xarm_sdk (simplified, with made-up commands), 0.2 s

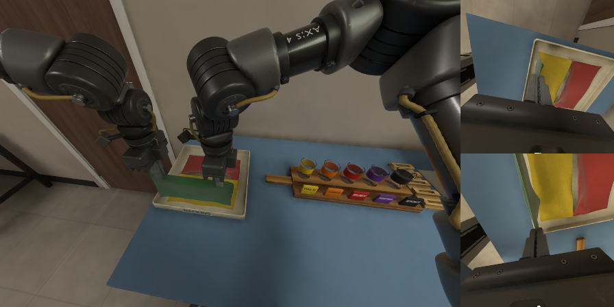R 395 30 994, 0 0 -100, 99 -14 0, 2. L 421 207 994, 0 0 -100, 99 -14 0, 2. Base. Head 0 43. Camera 133 0 1344, 73 0 -68, 0 -100 0
right.set_servo_cartesian([395.1, 29.9, 993.9, 179.9, 0.1, 82.0])
right.set_gripper_position(15)
left.set_servo_cartesian([420.6, 207.3, 994.4, 179.9, 0.0, 82.0])
left.set_gripper_position(16)
base.move(0.0, 0.0, 0.0)
head.move(0.1, 43.0)

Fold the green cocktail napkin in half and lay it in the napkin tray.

right.set_servo_cartesian([398.6, 26.0, 986.8, 181.4, 0.3, 82.0])
right.set_gripper_position(2)
left.set_servo_cartesian([424.1, 203.3, 987.2, 181.4, -0.2, 82.0])
left.set_gripper_position(30)
head.move(-0.1, 43.0)
